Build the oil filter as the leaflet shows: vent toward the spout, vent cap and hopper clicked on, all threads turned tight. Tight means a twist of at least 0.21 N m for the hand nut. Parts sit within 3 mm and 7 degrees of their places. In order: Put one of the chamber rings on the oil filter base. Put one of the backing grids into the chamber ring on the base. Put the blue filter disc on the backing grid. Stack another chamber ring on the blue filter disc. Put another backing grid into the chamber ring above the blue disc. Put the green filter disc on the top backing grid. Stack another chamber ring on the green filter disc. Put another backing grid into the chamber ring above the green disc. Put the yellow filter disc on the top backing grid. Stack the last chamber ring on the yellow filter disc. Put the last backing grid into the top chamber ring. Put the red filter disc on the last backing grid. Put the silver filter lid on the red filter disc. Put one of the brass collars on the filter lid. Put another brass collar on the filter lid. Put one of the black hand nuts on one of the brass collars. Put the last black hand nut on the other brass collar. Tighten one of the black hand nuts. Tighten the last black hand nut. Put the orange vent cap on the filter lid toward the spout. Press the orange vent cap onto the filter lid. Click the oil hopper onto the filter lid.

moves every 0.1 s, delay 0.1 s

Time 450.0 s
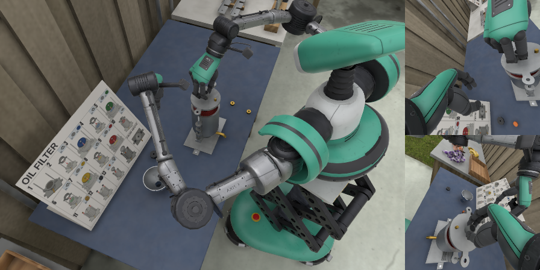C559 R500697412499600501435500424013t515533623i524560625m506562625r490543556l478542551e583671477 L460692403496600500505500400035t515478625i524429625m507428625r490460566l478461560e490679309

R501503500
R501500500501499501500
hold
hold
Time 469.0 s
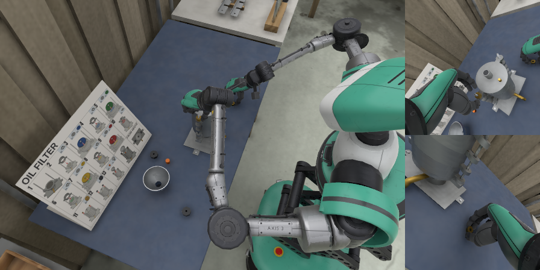C559 R529755447500600500402500520012t515531625i524559625m506559626r490540566l478539559e631688474 L493703398499600498562500421032t514477624i524430625m506430625r490458559l478459552e511684299

R495456496t501512496i500495498m500493497 L466498491500503500500
R492446492t500508498m499494498r500500497 L459524489500503500500l500499503
R488442488t500507498i500496499m499495498r500500497l500500498 L457540488501503499500r500500502l500500502e501517489
R485441487t500508498i499496499l501500498 L459544489501503499500r500500502e502517490
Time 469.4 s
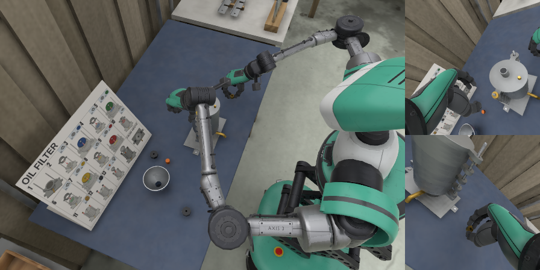C559 R527739446499600500402499520010t516534624i524560625m507558625r490540563l479540557e631685475 L480702395499600498559499419042t515482624i524425625m506425625r490460564l478461558e511684298

R483441486t500509498i499496499m500495498r500500497l501501498 L461546490501503500500
R482442484499500500500t499508498i499497499r500501497l500501498e469483498 L462546490501503500500
R480444481t499506498m500496498l500500498 L462547490501503500500
R476448479r500501497l500500498 L464547491501503500500
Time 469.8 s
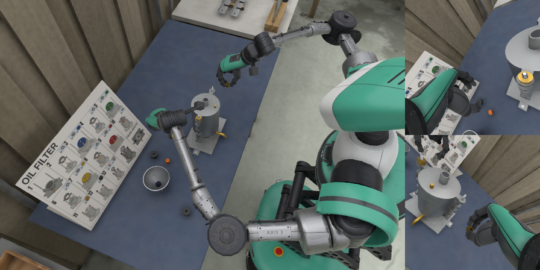C559 R520714440500600500402500521009t516534624i524559625m506558625r490540560l479540554e620679475 L463722390500600499555499417042t515482624i524425625m506425625r490460566l478461560e512691296

R471461475l500501498 L471546493
R470477474r500501498 L480542495501501501500
R480498482 L490533498
R491511492 L497523500
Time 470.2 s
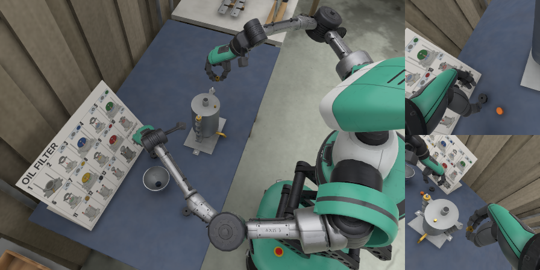C559 R509697430500600500402500521010t515533624i524559625m506558625r490541557l478541552e602673470 L450741387501600500552499415042t515482624i524425625m506425625r490460566l478461560e514698300

R498511498 L500511500
R501505500
R501501500
hold
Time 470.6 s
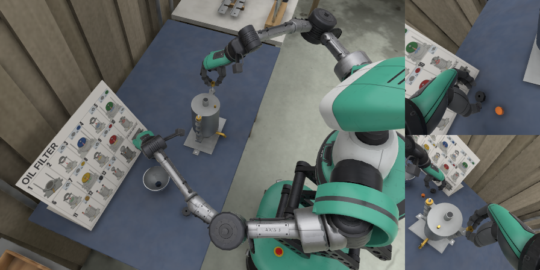C559 R507700428500600500402500521010t515533624i524559625m506558625r490542557l478541551e600674469 L449747387500600500552500415042t515482624i524425625m506425625r490460566l478461560e514701301

R500500500
R499503500501500500500t498507499i500498500r499501500
R499507500502500500500e500498500
R499507500
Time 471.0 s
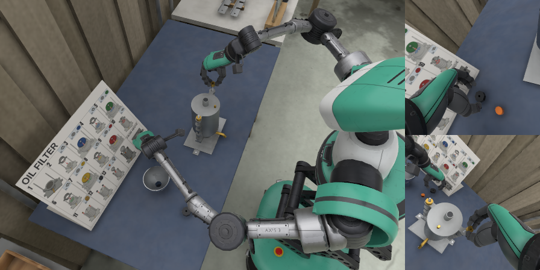C559 R506701428500600501402500521010t515533624i524559625m506558625r490542557l478541551e600675469 L449748387500600500552500415042t515482624i524425625m506425625r490460566l478461560e514701301

R500505500
R501505500
R501505500
R500503500
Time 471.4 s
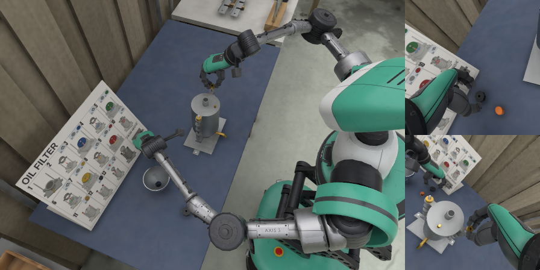C559 R506704428500600502402499521010t514534625i524559625m506558625r489543557l478541551e600675470 L449747387500600500552500415042t515482624i524425625m506425625r490460566l478461560e514701300

hold
hold
Rt500506498i499497499m500497499
R500500500500500501500 L500501500
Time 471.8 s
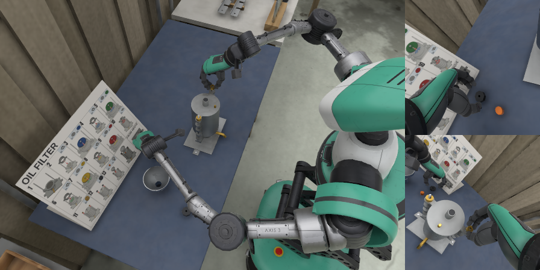C559 R506705428500600502402499521010t514534625i524559625m506558625r489543557l478541551e600675470 L449748387500600500552500415042t515482624i524425625m506425625r490460566l478461560e514701300

R501504500499500502500 L501509500500501500500e501500500
R501507501497500503500 L501517499
R501508500 L500518499
R501507500499500501500 L500514500
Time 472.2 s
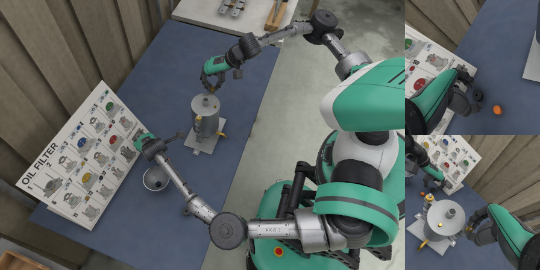C559 R506707428497600500402497521010t514534624i524559625m506558625r489543557l478541551e602676470 L449752386500600500552500414042t515482624i524425625m506425625r490460566l478461560e515702301

L500506500
hold
hold
Rt501507498i499496499r500501499
Rt500506498i499497499m500497499 Lt500497500i500502500m500503500
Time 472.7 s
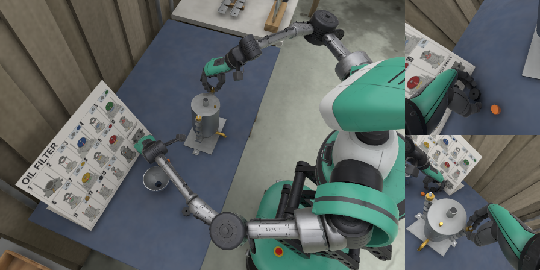C559 R506708428496600499402497520010t514534624i524559625m506558625r489543557l478541551e603677471 L449755386500600500552500414042t515482624i524425625m506425625r490460566l478461560e515703301

Rt500502500i500499500m500499500r500500499 L500500500t500491500i500508500m500508500
R500499500t500499500i500501500m500501500r500499500 L500501500t500488500i500512500m500512500
Rt500498500m500501500 Lt500489500i500511500m500511500
Rt500498500i500502500m500502500 Lt500496499i499501499m500502499
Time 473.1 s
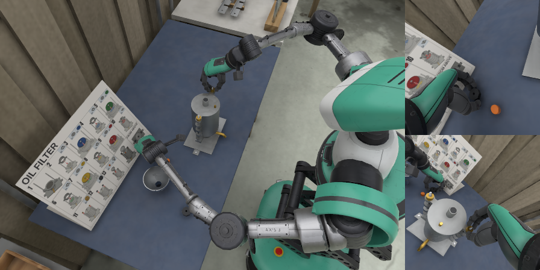C559 R506708428496600499402497520011t514533625i524559625m506558625r490543556l478541551e603677471 L449755386500600500552500414028t515475624i524432625m506432625r490460566l478461560e515703301

R500498500t500498500i500503500m500503500 Lt501489497i499502499m500503498r500500497l501499498
R500496500t500495500i500506500m500507500r500500502l500499501 Lt502481494i498506498m500506496
R500489500t501490500i500511500m500512500r500500504l500499504 Li499508498m500508497r500500497l501499497
R501480501t501488500i500512500m500513500r500499503l500499503 L501497500t501482494i499511497m500511496r500500497
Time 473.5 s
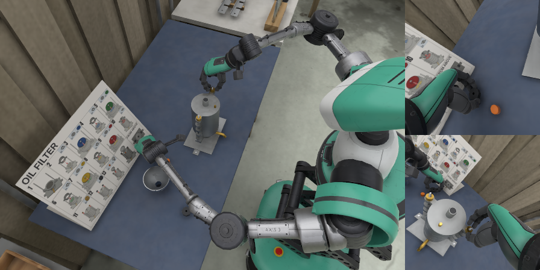C559 R506707428496600499402497520018t514530625i524563625m506562625r490542557l478541552e603677471 L449755386500600500552500414024t516472624i524433625m506433625r490460564l479460558e515703301

R500469507500498500500r500499506l501499506 L501487500t501483495r500500497l500500498
R498464517500496500500 L501474501r500500497l500500498
R496475534500493499500r500499505l501499504 L507462505t501482495r500500497l500500498
R495492550500490499500r500500502 L514455510
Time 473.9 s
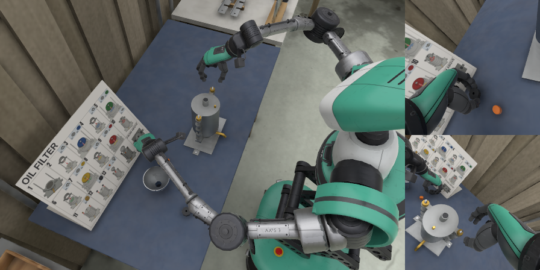C559 R506696431496600499402496518041t515518625i524575625m506575625r490541563l479539558e602673470 L449750387500600500552500414023t516472624i524434625m506434625r490460561l479460556e515702301

R494501557500488499500r500500502 L520453515r500499497l500499498
R494502558501488499500r500500501e507502502 L525454519e495480503
R494503551501489499500 L529456522
R495504543501491500500 L532458523r500499498l500499498
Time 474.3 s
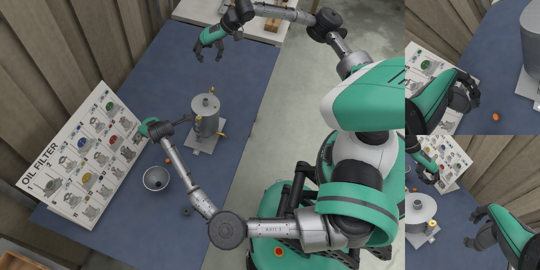C559 R503694454499600499400499502042t515518625i524575625m506575625r490541566l479539559e606675472 L457731393500600500552500414023t516472624i524434625m506434625r490459558l478459553e513695300

R497505531501493500500 L533460525
R498503521501496500500 L534462526500501500500
R499502510500498500500 L536464526r499498499
R500500503 L537466527
